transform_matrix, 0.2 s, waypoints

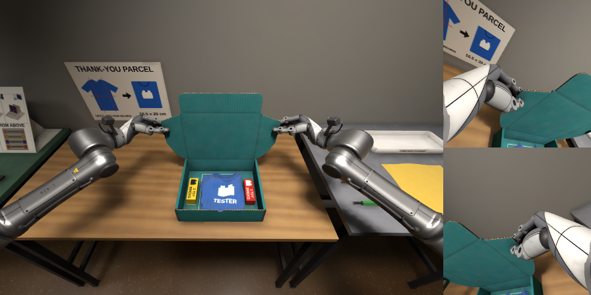R 677 -195 1048, 24 91 -35, 97 -26 0, 0, tips 17 43 134, 25 58 135, 6 61 135, -12 61 132. L 680 198 1047, 23 -91 -35, -97 -25 0, 0, tips 17 -42 134, 25 -56 135, 6 -58 136, -11 -61 132. Base. Head 0 42. Camera 139 0 1444, 74 0 -67, 0 -100 0
right matrix: 0.088 0.966 0.242 0.677 0.334 -0.257 0.907 -0.195 0.938 0.001 -0.346 1.048; gripper: 0.000; thumb: 0.017 0.043 0.134; index: 0.025 0.058 0.135; middle: 0.006 0.061 0.135; ring: -0.012 0.061 0.132
left matrix: 0.090 -0.968 0.233 0.680 -0.341 -0.250 -0.906 0.198 0.936 0.002 -0.353 1.047; gripper: 0.000; thumb: 0.017 -0.042 0.134; index: 0.025 -0.056 0.135; middle: 0.006 -0.058 0.136; ring: -0.011 -0.061 0.132
base: 0.000 0.000 0.000
head: -0.002 0.732

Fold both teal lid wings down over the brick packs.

right matrix: 0.109 0.949 0.296 0.671 0.320 -0.316 0.893 -0.191 0.941 -0.003 -0.338 1.048; thumb: 0.018 0.048 0.132; index: 0.024 0.056 0.134; ring: -0.011 0.058 0.131
left matrix: 0.111 -0.951 0.288 0.674 -0.327 -0.309 -0.893 0.195 0.939 0.005 -0.345 1.046; thumb: 0.017 -0.048 0.133; index: 0.024 -0.053 0.134; middle: 0.006 -0.056 0.134; ring: -0.011 -0.059 0.131
